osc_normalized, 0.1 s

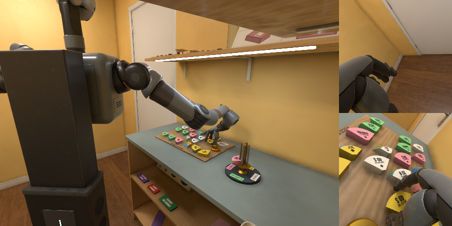R 447 -595 29, -2 7 -100, 85 53 2, 75, tips 17 36 123, 29 101 125, 6 153 101, -18 103 121. L 416 443 408, 0 -1 -100, -100 -1 0, 96, tips 17 13 122, 29 -106 123, 6 -107 125, -18 -107 121. Base. Camera -580 -383 495, 97 6 -25, 6 -100 -1

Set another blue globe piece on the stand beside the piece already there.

[0.000, 0.000, 0.000, 0.000, 0.000, 0.000, -0.52, 0.002, 0.023, -0.003, -0.001, -0.011, 0.001, 0.000, 0.000, 0.000, 0.003, -0.020, 0.001, 0.000, 0.000, 0.000, 0.000, 0.000, 0.000, -1.00, 0.000, 0.000, 0.000, 0.000, 0.000, 0.000, 0.000, 0.000, 0.000, 0.000, 0.000, 0.000, 0.000, 0.000, 0.000]
